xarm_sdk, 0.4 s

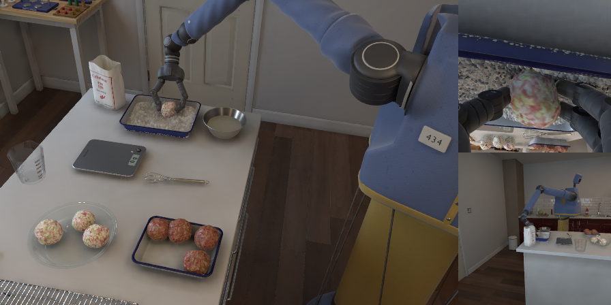R -33 -1022 942, 54 34 -77, -54 84 -1, 51, tips 0 -38 176, 15 35 178, -15 37 178. Base. Camera 1088 -60 1890, -67 -40 -62, -55 83 6
arm.set_servo_cartesian([-33.0, -1021.7, 941.9, -179.6, 39.6, -147.3])
arm.set_gripper_position(284)
arm.move_thumb(0.0, -37.6, 176.3)
arm.move_index(15.2, 34.7, 178.0)
arm.move_middle(-15.2, 36.8, 178.1)
base.move(0.0, 0.0, 0.0)

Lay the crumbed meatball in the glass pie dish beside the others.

arm.set_servo_cartesian([-28.8, -1016.6, 942.8, -179.3, 29.0, -146.2])
arm.set_gripper_position(200)
arm.move_thumb(0.0, -33.6, 176.2)
arm.move_index(15.2, 31.5, 177.5)
arm.move_middle(-15.2, 31.7, 177.8)
